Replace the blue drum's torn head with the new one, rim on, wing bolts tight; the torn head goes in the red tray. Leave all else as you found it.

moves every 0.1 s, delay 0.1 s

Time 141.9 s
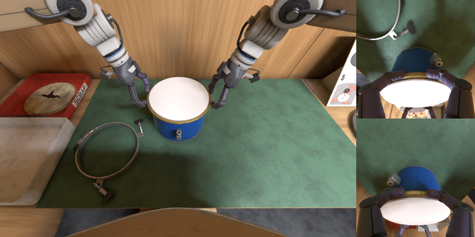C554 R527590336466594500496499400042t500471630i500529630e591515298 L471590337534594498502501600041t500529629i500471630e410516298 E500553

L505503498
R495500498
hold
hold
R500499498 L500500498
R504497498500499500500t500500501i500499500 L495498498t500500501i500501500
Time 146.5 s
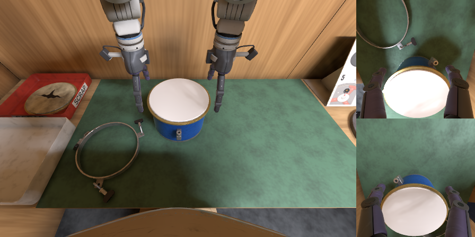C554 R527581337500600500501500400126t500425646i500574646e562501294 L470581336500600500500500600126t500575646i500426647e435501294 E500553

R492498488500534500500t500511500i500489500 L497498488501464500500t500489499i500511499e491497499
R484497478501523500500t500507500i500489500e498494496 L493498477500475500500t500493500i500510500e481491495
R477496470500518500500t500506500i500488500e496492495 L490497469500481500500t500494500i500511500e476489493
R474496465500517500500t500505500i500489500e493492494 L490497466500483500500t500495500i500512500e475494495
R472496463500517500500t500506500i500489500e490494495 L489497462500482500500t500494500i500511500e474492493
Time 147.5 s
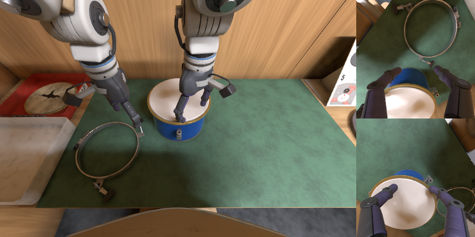C554 R508578313500600501426500433066t500454646i500536647e557495290 L462579307500600502422499563067t500547646i500463647e413493287 E500553

R501499499499535501500t500509500i500488500e499501501 L492497469499482500500t500492500i500512500e486499494
R501498500499523501500t500512500i500489500 L494497474499480500500t500488500i500512500e489499495
R501499499500511500500t500512500i500494500 L497498483498469500500t500488500i500506500e495500498
Rt500512500i500496500 L500498493499456500500t500488500i500505500
Rt500506500 L501499498499450500500t500488500
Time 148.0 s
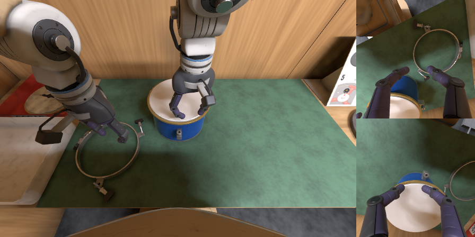C554 R507578312500600500403500476034t500470646i500520647e557495290 L458578293500600501404500527035t500531646i500480647e407492284 E500553

Rt500510497i500482494 L501499499499451500500t500490497i500516494
Rt500505500i500499500 L501499499500463500500t500496500i500501500
Rt500510497i500488495 L501499499500478500500t500499501i500497501
Rt500500501i500508502 L501499499500489500500t500500501
L501498499500495500500
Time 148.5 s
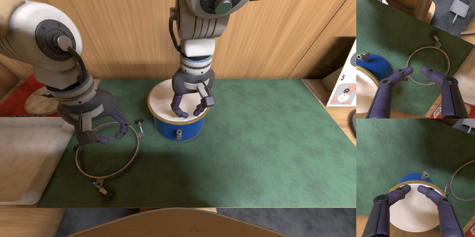C554 R507578311500600500403500476012t500483645i500511645e557496290 L458579293499600500410499456018t500519646i500485646e407494285 E500553

Rt500497502
hold
hold
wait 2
R502499499 L501499499e501498499
L502499499
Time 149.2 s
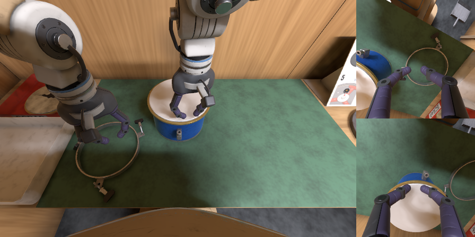C554 R507578311500600500403500476020t500481646i500518646e557496290 L458578293499600500412500452020t500519646i500483647e407494285 E500553

hold
hold
hold
B500504500
R501498499 B500515500
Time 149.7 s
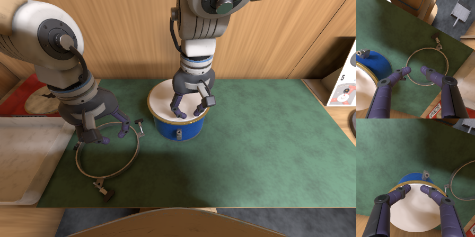C554 R507579312500600500403500476020t500481646i500518646e557496290 L458579293499600500412499452020t500519646i500483647e407493285 E500553

B499529500
B499542500
B499551500
B500557500
B500559499
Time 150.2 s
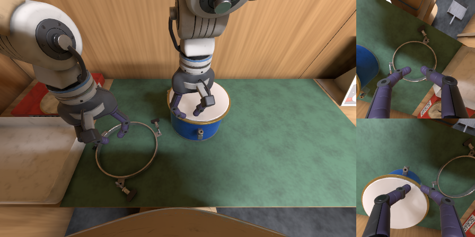C554 R507578312500600500403500476020t500481646i500518646e559495290 L458579293499600500412500452020t500519646i500483647e410493285 E500553

B499555499
B499546500
B499536500
B500521500
hold
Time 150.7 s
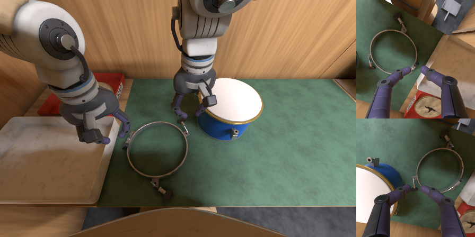C554 R508578312501600500403501476020t500481646i500518646e560495290 L459579293500600500412500452020t500519646i500483647e410493285 E500553

hold
hold
R498499498
hold
hold
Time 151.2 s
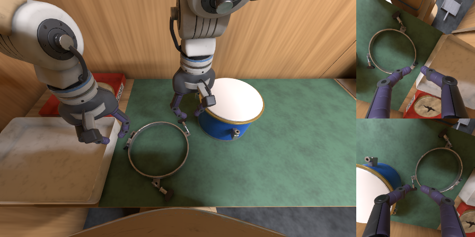C554 R507578312500600500403500476020t500481646i500518646e557495290 L458579293499600500412500452020t500519646i500483647e407493285 E500553

hold
R501511499 L502511497500498500500
R501525500500499500500 L503525495500496500500
R501537501500498500500 L503537495500495500500
R501542501500498501500 L504541495500495499500
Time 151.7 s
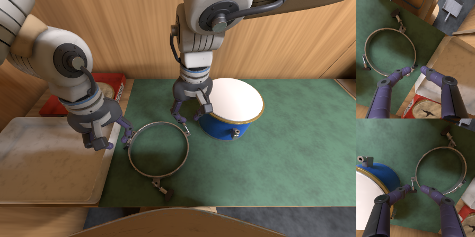C554 R507586312501600500403501475020t500481646i500518646e556499292 L459586292499600500414499449020t500519646i500483647e408496288 E500553

R500542499 L503540495500496499500
R500537498 L501537496
R501528498 L500528498e507520511
R501521499 L501521498501500500500e506514508
R501512499 L501512498
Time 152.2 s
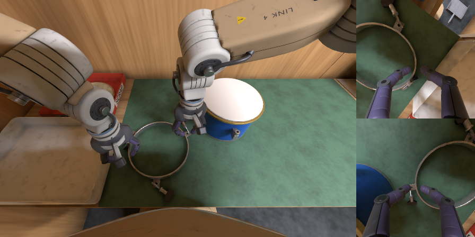C554 R507606312500600500404500474020t500481646i500518646e555512299 L459606290500600499417499445020t500519646i500482647e413509297 E500553

R501504499 L501504499
R501500499
R501499499500499500500
hold
L500499499
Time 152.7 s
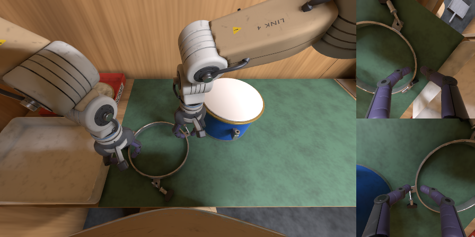C554 R507608312500600500404500473020t500481646i500518646e555514300 L460608290500600500417500445020t500519646i500482647e414512298 E500553

R500500499 L500501499
R500509499 L500509499
R500518499 L500517499
R500519499e496512503 L500519499
R501514500501501500500e497509502 L501515499
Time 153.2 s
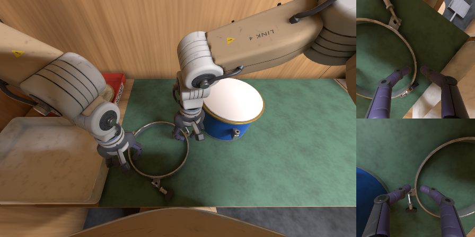C554 R507614312500600500404500473020t500481646i500518646e554517300 L459614291500600500417500445020t500519646i500482647e415515300 E500553

R501509499e497506501 L501509499
L501503499
R501500499
hold
L500499499
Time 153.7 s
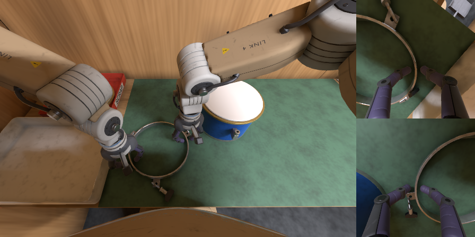C554 R507617312500600500404500474020t500481646i500518646e553519301 L459617291500600500417500445020t500519646i500482647e416519301 E500553

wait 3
Rt500506500i500496500 Lt500495500i500505500
hold
Rt500506500i500496500 Lt500495500i500505500
Rt500506500i500495500 Lt500495500i500505500
Rt500506500 Lt500496500i500505500
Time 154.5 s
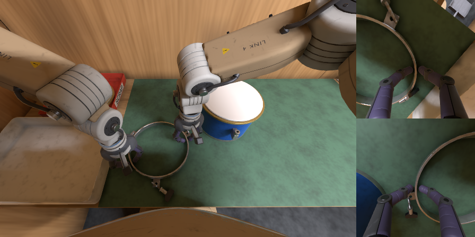C554 R507617312500600500404500474011t500487646i500514646e553519301 L459617291500600500417500445011t500514646i500487647e416519301 E500553

Rt500506500i500495500 Lt500495500i500505500
Rt500501499i500495500 Lt500495500i500506500
Rt500500499i500495500 Lt500499500i500502499
Rt500509496i500490496 Lt500485492i500523487
Rt500526486i500469480 Lt500471480i500541467
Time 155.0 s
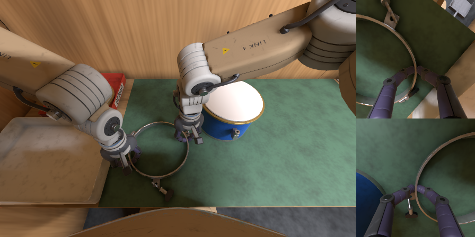C554 R507617312500600500404500474001t500491646i500508647e553519301 L459617291500600500417500445000t500509646i500492647e416519301 E500553

Rt500537473i500455460 Lt500463470i500550451
Rt500539468i500451452 Lt500464471i500548453
R500498498t500539469 Li500549453
Rt500538470 Lt500465472
hold
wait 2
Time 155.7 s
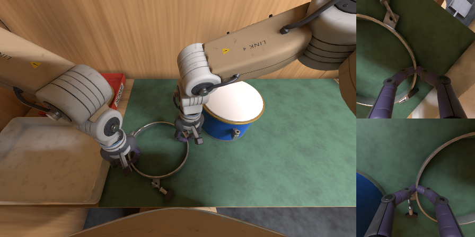C554 R507618312500600500404500474000t500495645i500507646e553519301 L459617290500600500417500445000t500506644i500494645e416519301 E500553

hold
R500498497500502501500 L501498501500502500500
R502498495500505501500 L500498504500506500500
R503498492500508500500 L500498507500508500500
R503498491500509500500 L499498507501509500500
R503498491500509500500 L499498508501509500500
R503498491500509500500 L500498508500509500500
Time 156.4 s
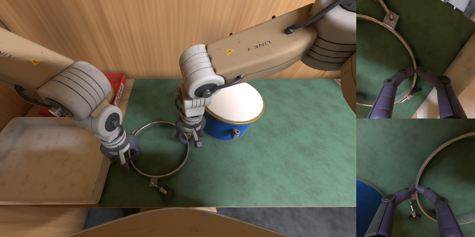C554 R508617310500600500401500483000t500495645i500507646e555520301 L458617293500600500411500453000t500506644i500494645e414520300 E500553

R502498492500509500500 L500498508500509500500
R502498492500509500500 L500498508500509500500
R502498491500509500500 L501498507500509500500
R501498492500508500500 L501498506500509500500
R501498494500506500500 L501498505501506500500
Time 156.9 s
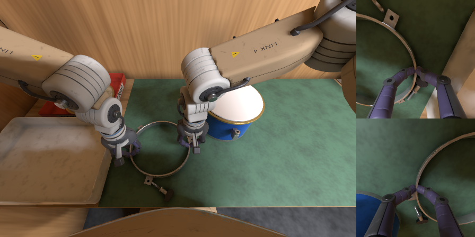C554 R510617306500600500400500500000t500495645i500507646e556520302 L457617298500600500405500469000t500506644i500494645e412520300 E500553

L502498503501503500500
R500498498500502501500 L502498501500502500500
hold
R500498498500500500500
hold
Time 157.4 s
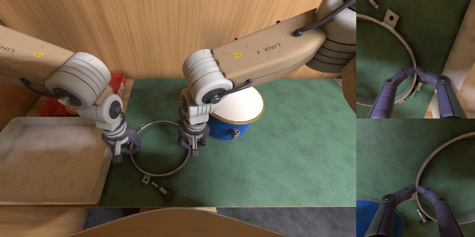C554 R510617305500600500400500507000t500495645i500507646e557521302 L457617300500600500403500475000t500506644i500494645e412520300 E500553

R500498499
R500494499 L502494498
R500487499 L502487498
R500481500 L502481498500499500500e500484495
R500477501500498500500 L502477498501498500500
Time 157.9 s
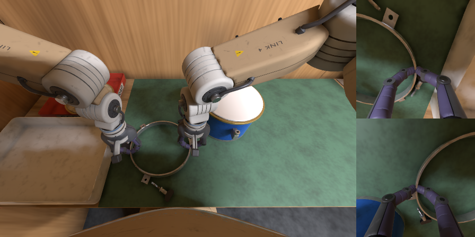C554 R510615304500600500400500506000t500495645i500507646e557520302 L457615299500600500403500475000t500506644i500494645e412518299 E500553

R501470504500496500500 L504469497501497500500
R502460507500494500500 L506459497500494500500
R502453509501493501500e507469488 L507453496500493500500
R502449510501492501500e505467485 L507450495500492500500
R504450512500491500500e504470484 L509450497500492500500
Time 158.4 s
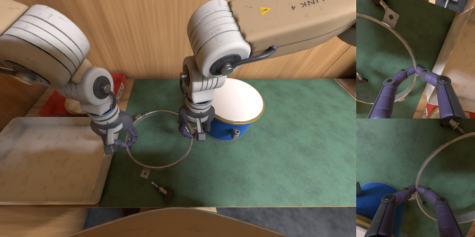C554 R511598308500600500400500499000t500495645i500507646e561508298 L459598299500600501405500467000t500506644i500494645e410506294 E500553

R506455515500492500500e503476486 L512455500500492500500
R512464522500493500500e504482489 L517464508500493501500
R519478529500493500500e504490494 L524478518500494501500
R525488536500494500500 L530488526500494500500e535490499
R529493540501495500500 L534493531500494500500e540493500
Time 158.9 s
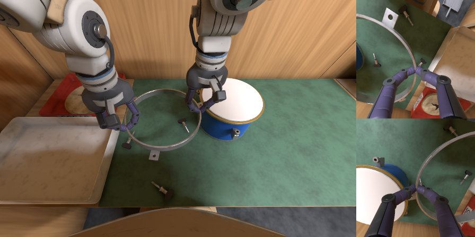C554 R516579318500600500401500485000t500495645i500507646e564497292 L466579302499600500411500455000t500506644i500494645e416494289 E500553

R529495540501495500500t500537471i500451452 L534495531501495500500e541500503
R528496539501495500500 L533497530501496500500e542506505
R524496534501495500500 L529497527502496499500e538507503
R517497524 L521497519502497499500
R510497514501498500500 L513498511
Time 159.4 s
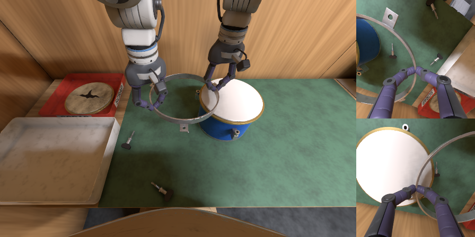C554 R530577339499600500403499476000t500494645i500507646e563498293 L482577319499600500416499446000t500506644i500494645e436494289 E500553

R504497506 L506498504501499500500
R501497501 L502498500
L501498499
R499498499
hold
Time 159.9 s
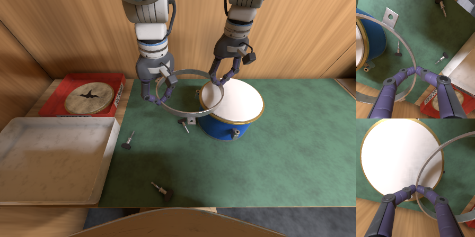C554 R534577344499600500403499474000t500495645i500507646e561499293 L485577322499600501417500445000t500506644i500494645e442495289 E500553

hold
B500497500
B500485501
B500470501
B500457501
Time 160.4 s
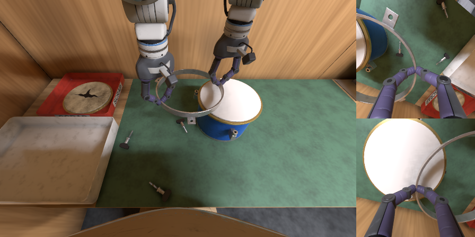C554 R534577344500600500403500474000t500495645i500507646e561499293 L486577322500600501417500445000t500506644i500494645e442495289 E500553

B501449501
B501445501
B500448501
B500457501
B500469501
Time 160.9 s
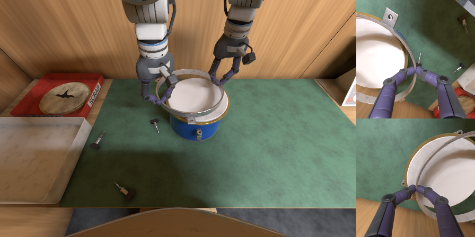C554 R533577344499600500403499474000t500495645i500507646e558499293 L485577322499600501417500445000t500506644i500494645e438495289 E500553

B500484500
hold
hold
hold
hold
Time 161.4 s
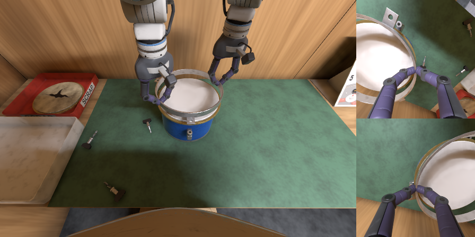C554 R533577344500600500403500474000t500495645i500507646e561499293 L485577322499600501417500445000t500506644i500494645e441495289 E500553

Rt500537472i500451451
hold
hold
R499502497501500500500 L499503498
R499505497502500500500 L500506498502501500500
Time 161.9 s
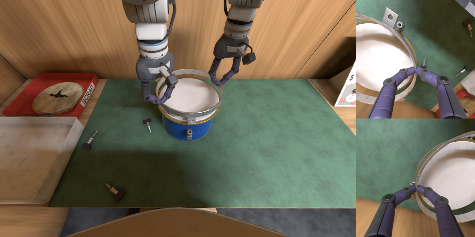C554 R533577344499600501403499474000t500494645i500507646e561499293 L485577322499600501417500445000t500506644i500494645e442495289 E500553

R499507497503500500500 L500508498
R499506497502500501500 L500507498502500500500
R499503497501500501500 L500504498502500500500
hold
hold
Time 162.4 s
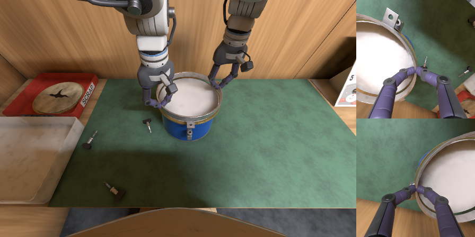C554 R534581344499600503403500474000t500494645i500507646e565500294 L485581322499600504416501445000t500506644i500494645e440497290 E500553

hold
R499501499 L500502498
R499505499501500501500 L500505498501500501500
R499507499 L500506498
R499505498 L500505498
R499502498 L500503498
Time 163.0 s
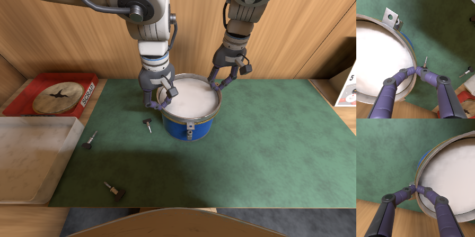C554 R533583344498600504403499475000t500495645i500507646e566502295 L485583322498600505416501445000t500506644i500494645e441498291 E500553

R499501498 L500501499
L500501499
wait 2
R499500498t500521489i500469480 Lt500480488i500530481
Rt500499500i500499500 L500500498t500499500i500501500
R499500498t500498500i500502500 Lt500502500i500498500
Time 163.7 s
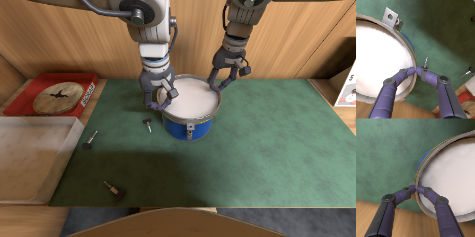C554 R533584344498600504403499475000t500494646i500507646e567502296 L485584323498600505416501445000t500507645i500494646e441498292 E500553

R499499498t500497500i500504500 L499500498500501500500t500503500i500496500
R500496498500499500500t500492499i500509500 L499497498500505500500t500507500i500491500
R500492498500498500500t500491500i500510501 L499493498500510500500t500509500i500489501
R500489498500498500500i500506501 L499489498500515500500t500506501i500492501
R500488498501498500500t500498500 L499488498500517500500t500502501i500497501
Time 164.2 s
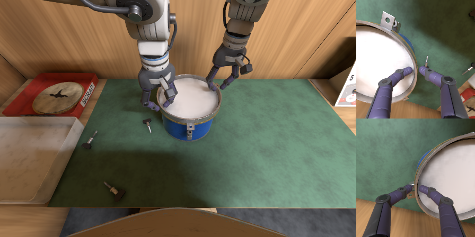C554 R533582344498600504404499473017t500483646i500516646e566501295 L485582322499600505411501454016t500517645i500484646e441497291 E500553

R500488498501497500500 L499488499500518500500
R498489498500497500500 L499489499500520500500
R491493493500497499500 L499493499500532500500e501491493
R483497488500497499500 L499497499500545500500
R476499483500497500500 L499499498500552501500
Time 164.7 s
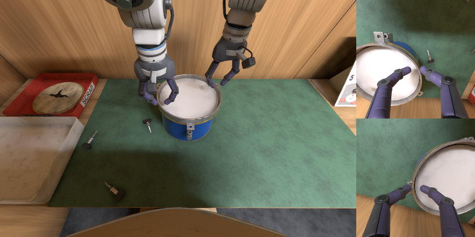C554 R531577342498600505405500468018t500483646i500517647e565498293 L485578322501600505400501500019t500517646i500483647e440493287 E500553

R472500480500498500500 L499499498500553500500
R471500479500498500500 L500499499500551500500
R471499480500497500500 L499499499500553500500
R475499482 L500499499500552500500e506495494
R479499485499498501500 L498498498500551500500
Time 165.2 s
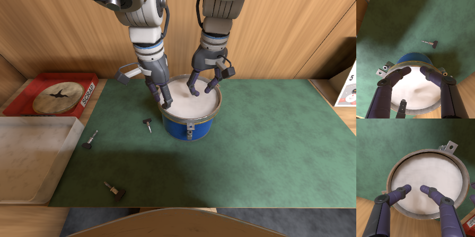C554 R516578333498600505407500463018t500483646i500517647e559498292 L485578322505600502444501583019t500517646i500483647e439489285 E500553

R488500490499498501500 L489499493500539500500
L479500486500525500500
L470501480500519500500e470493497
L465501477500518500500e464496498
L468501479500518500500e466498498
